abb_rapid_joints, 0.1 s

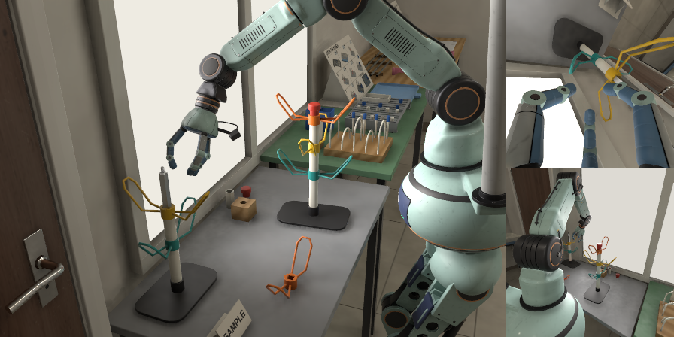R joints -8 37 83 41 41 -85, 632 194 302, 27 48 -84, 35 76 54, 48, tips 0 -32 147, 27 16 147, -28 16 147. Torso joints 305. Base. Camera 250 1286 830, 18 -89 -43, -98 -18 -4
MoveAbsJ [-7.5,37.1,82.7,40.5,41.0,-85.4], vmax, fine, tool0;
g_MoveTo 47.8;
Set_thumb [0.0,-31.7,146.9];
Set_index [27.4,16.1,146.8];
Set_middle [-27.8,16.3,146.8];
Set_torso [304.7];
Set_base [0.0,0.0,0.0];

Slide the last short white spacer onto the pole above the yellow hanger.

MoveAbsJ [-6.7,34.0,89.2,43.0,33.4,-81.8], vmax, fine, tool0;
g_MoveTo 47.7;
Set_thumb [0.0,-31.6,147.0];
Set_index [28.1,15.9,146.7];
Set_middle [-27.9,16.3,146.2];
Set_base [-0.1,0.1,0.0];
